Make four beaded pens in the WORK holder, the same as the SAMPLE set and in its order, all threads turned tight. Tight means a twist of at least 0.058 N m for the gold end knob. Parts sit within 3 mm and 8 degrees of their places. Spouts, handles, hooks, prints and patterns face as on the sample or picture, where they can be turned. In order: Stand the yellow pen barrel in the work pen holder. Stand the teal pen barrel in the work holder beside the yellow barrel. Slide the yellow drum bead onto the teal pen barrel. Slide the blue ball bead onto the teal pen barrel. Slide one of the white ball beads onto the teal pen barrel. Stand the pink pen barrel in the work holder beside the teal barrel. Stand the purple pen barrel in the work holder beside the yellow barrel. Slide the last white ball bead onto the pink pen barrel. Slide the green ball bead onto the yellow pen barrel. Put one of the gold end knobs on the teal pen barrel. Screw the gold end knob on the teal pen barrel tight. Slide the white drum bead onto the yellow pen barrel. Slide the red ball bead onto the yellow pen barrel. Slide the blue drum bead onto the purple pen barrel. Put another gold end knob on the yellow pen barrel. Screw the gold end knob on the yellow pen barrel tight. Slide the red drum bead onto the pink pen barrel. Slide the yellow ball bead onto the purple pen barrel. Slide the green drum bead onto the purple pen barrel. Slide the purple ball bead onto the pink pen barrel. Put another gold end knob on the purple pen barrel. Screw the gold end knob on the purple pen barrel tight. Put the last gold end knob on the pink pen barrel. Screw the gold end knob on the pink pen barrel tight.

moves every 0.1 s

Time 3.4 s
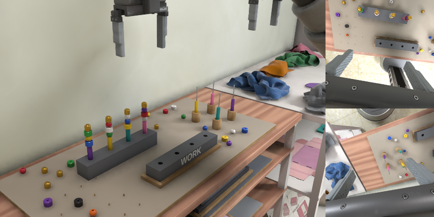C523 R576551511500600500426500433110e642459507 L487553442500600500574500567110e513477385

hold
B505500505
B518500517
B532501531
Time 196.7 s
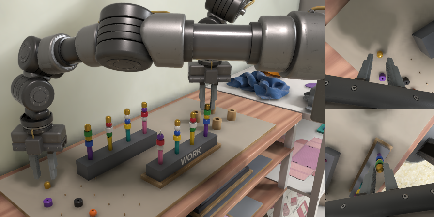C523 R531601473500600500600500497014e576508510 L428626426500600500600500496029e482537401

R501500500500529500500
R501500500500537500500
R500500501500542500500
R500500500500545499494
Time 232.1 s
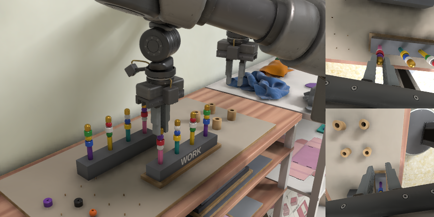C523 R555592499500600500585500448025e594503543 L498601436500600500580500559014e487511380

L500501500500549500500
L500501500500550500500
L500501500500549500500
L500501500500549500500
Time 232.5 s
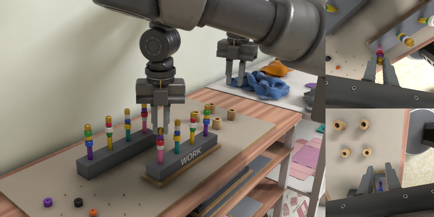C523 R555592499500600500585500448025e594503543 L498601436500600500600500491014e487512380

L500501500500549500500
L500501500500550500500
L500501500500550500500
L500501500500550500500
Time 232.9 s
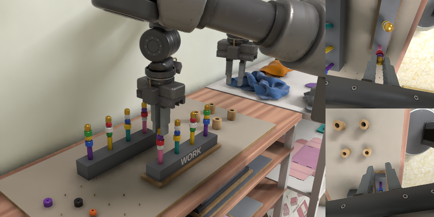C523 R555592499500600500585500448025e594503543 L498601436500600500568500427014e486513380

L500501500500550500500
L500501500500550500500
L500501500500549500500
L500500500500549499500
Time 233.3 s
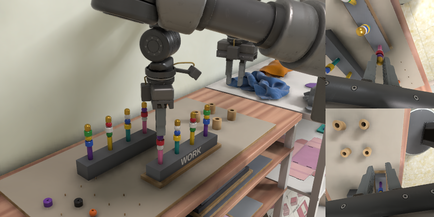C523 R555592499500600500585500448025e594503543 L498601436500600500509500400014e486513380

L500501500500549499500
L500501501500550500500
L501501500501550500500
L501501500501550500500
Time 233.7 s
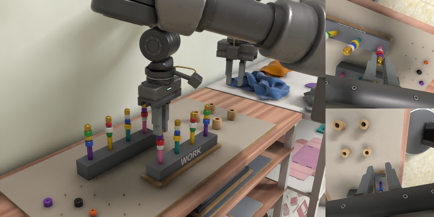C523 R555592499500600500585500448025e594503543 L498601436500600500434500425014e486514380

L500501500500550500500
L500500500500550500500
L500501500500549499500
L500501500500549499500
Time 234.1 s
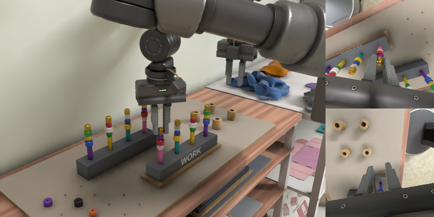C523 R555592499500600500585500448025e594503543 L498601436500600500401500489014e486515380

L500501500500550500500
L500500500500550500500
L500500500500550500500
L500501501500549500500
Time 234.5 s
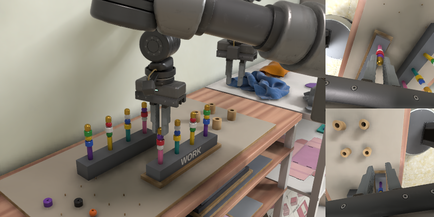C523 R555592499500600500585500448025e594503543 L498601436500600499419500559014e486516380

L500501501500549500500
L500501500500550499500
L500500500500550499500
L500501500501549500500
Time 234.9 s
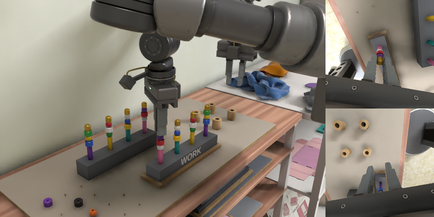C523 R555592499500600500585500448025e594503543 L498601436500600499479501598014e485517380

L501501500501537500500
L501501500500517500500
hold
hold
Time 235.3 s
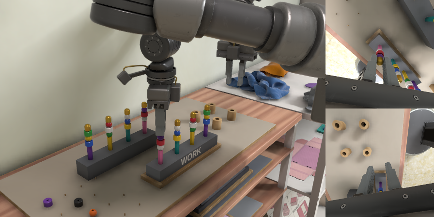C523 R555592499500600500585500448025e594503543 L498601436500600500513500599014e485517380

L500501500500499499510e501496500
L500501500500494500509e502491501
L500500500500475500500e505482504
L500499501500456500500
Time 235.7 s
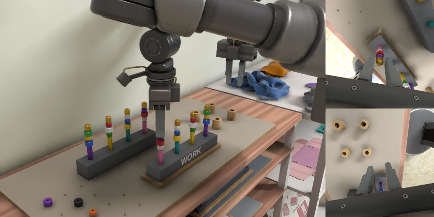C523 R555592499500600500585500448025e594503543 L498602436500600500498500600023e486513380

L500499501500447500500e502493501
L501500500500446500500
L500500499500445500500
L500500499500445500500
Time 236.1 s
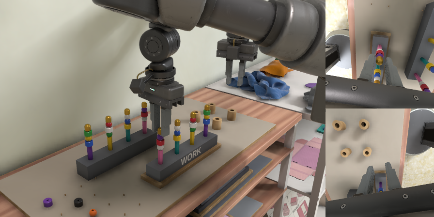C523 R555592499500600500585500448025e594503543 L498602436500600500427501569023e487512380

L500500500500445501500e500499500
L500500501500445501500
L500499501500445500500
L500500500500445500500e500501500
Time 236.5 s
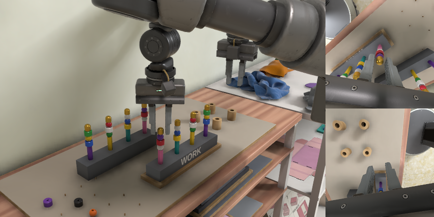C523 R555592499500600500585500448025e594503543 L498601437500600500400500494023e487513380

L500500499500445500500
L501500500500446500500
L501500500500445500500e500500501
L500500500500445500500
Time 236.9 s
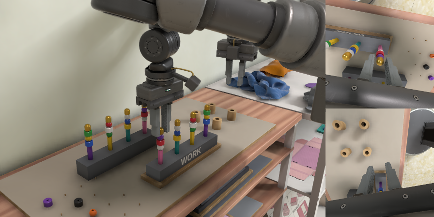C523 R555592499500600500585500448025e594503543 L498602436500600500436500423023e486513380

L500499500500446500500
L500500500499445500500
L500500500499445500500e500499502
L500500500500445501500
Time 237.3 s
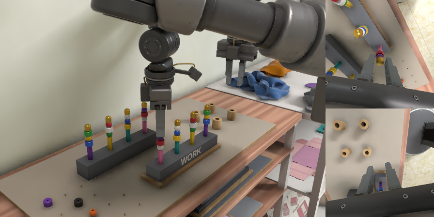C523 R555592499500600500585500448025e594503543 L497602436501600500511500401023e486513380

L501500500500445501500
L501500500500445500500e500500501
L500500500500446500500
L500500500500445500500e502492502
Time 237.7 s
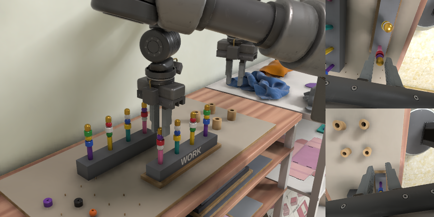C523 R555592499500600500585500448025e594503543 L498602437500600500579500439023e486513380

L500500500500445500500
L500499500500446500500e502495501
L500500500500445500500
L500499500500445500500
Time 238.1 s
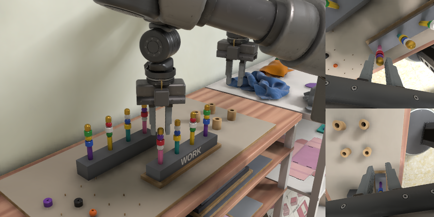C523 R555592499500600500585500448025e594503543 L498602436500600500599500516023e487511381

L500500500500445500500e500500500
L500500500500448500500
L501500500500467500500
L501500500
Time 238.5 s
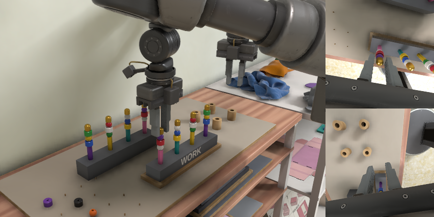C523 R555592499500600500585500448025e594503543 L498602436500600500566500575023e487512380

hold
hold
L500499500500503500486
L499499500500507500500
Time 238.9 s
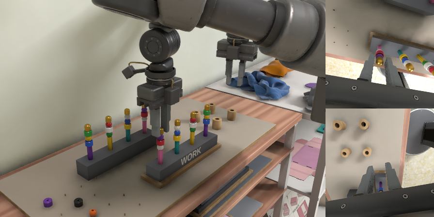C523 R555592499500600500585500448025e594503543 L498602436500600500567500574023e487512380

L499500500500518500500
L500500500500529500500
L500500500500542500500e501496502
L500500500500551500494
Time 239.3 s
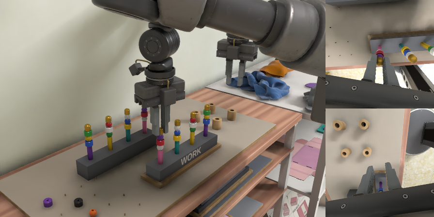C523 R555592499500600500585500448025e594503543 L497601436500600500591500542014e487512380

L500500500500554500500
L500500500500554500500
L500500500500555500500e500499500
L500500500500555500500
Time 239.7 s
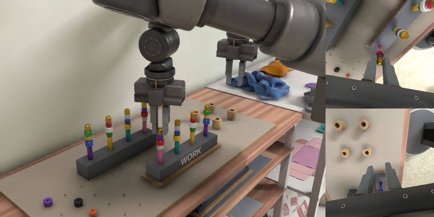C523 R555592499500600500585500448025e594503543 L497601436501600500593499463014e487511381

L500500500500555500500e501497501
L500500500501555500500
L500500500501555500500
L500500500500555501500e500497501
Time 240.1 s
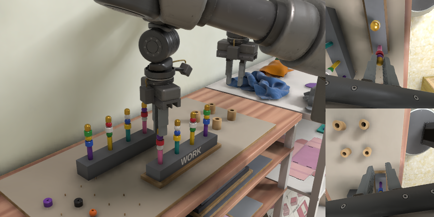C523 R555592499500600500585500448025e594503543 L497602436501600500537500407014e487511380

L500500500500556501500
L500500501500555500500
L500500501500555500500e500499500
L500500500500555500500
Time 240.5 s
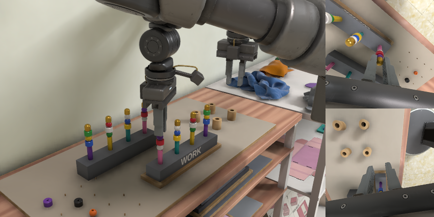C523 R555592499500600500585500448025e594503543 L497602436500600499457499410014e487510381

L500500500501555500500e502496499
L500500500501555500500
L500500500500555500500
L500500501500555500500
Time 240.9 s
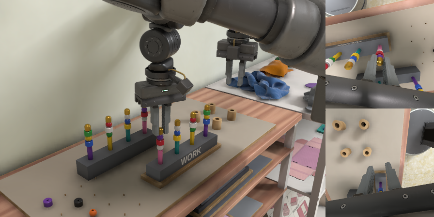C523 R555592499500600500585500448025e594503543 L498602436500600500405500469014e487510381

L500500501500555500500e500498501
L500500500500554500500
L500500500500555500500
L500500500500555500500e501498500
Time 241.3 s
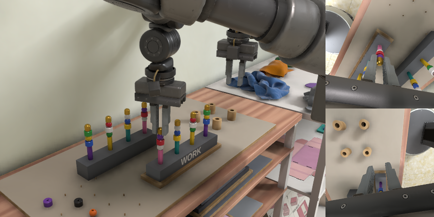C523 R555592499500600500585500448025e594503543 L498602436500600500412500548014e487509381

L500500500500555500500
L500500500500555500500
L500500500500555500500e501497501
L500500500500552500510
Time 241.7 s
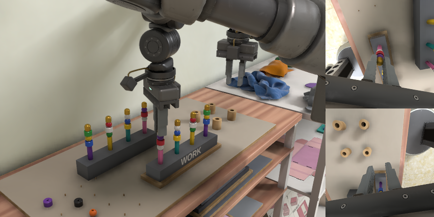C523 R555592499500600500585500448025e594503543 L498602436500600500475500597014e488508381

L500500500500537500509
L500500500500516500500
L499500500500486500500
L500500500500459500500
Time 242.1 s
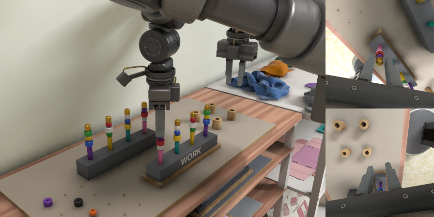C523 R555592499500600500585500448025e594503543 L497602436500600500498500600023e488509381

L500499500500447500500e500500500
L500499500500445500500
L500500500500446500500
L501501500500445500500e500501500
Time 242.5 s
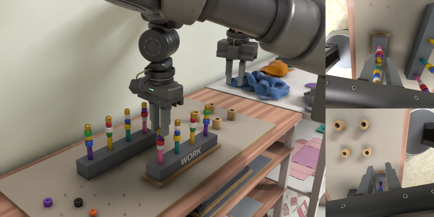C523 R555592499500600500585500448025e594503543 L497602436500600500427500569023e487509381

L500500500500446501500
L500499500500445501500
L501499500500446500500e500500500
L501500500500446500500
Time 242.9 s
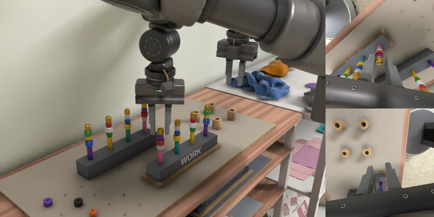C523 R555592499500600500585500448025e594503543 L497601436500600500400500495023e487509381

L500500500500445500500
L500500500500445500500e500501500
L500500500500445500500
L500500500500446500500
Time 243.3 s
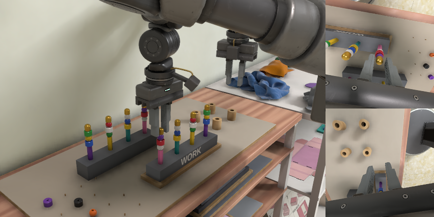C523 R555592499500600500585500448025e594503543 L497602436500600500435500424023e487510381

L500500500500446500500e500500500
L500500500500445500500
L500499500500446500500
L501500500499446500500
